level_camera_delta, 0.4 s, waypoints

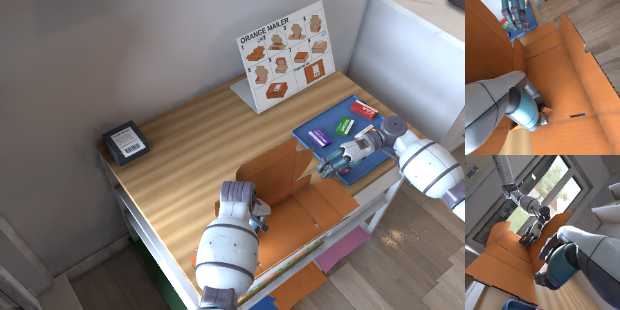R 329 1130 800, -64 74 -20, -66 -66 -37, 31, tips 21 32 153, 30 83 154, 6 84 154. L 65 1174 600, -21 95 -23, -61 -31 -73, 0, tips 23 -41 153, 30 -60 153, 6 -59 151. Base. Camera 1996, 1 79 61, 100 -1 0

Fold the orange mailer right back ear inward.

R457520542494498506492t500505499i500496499m500496499 L498517498496500502501t501474491i499512494m500501499 B500500500
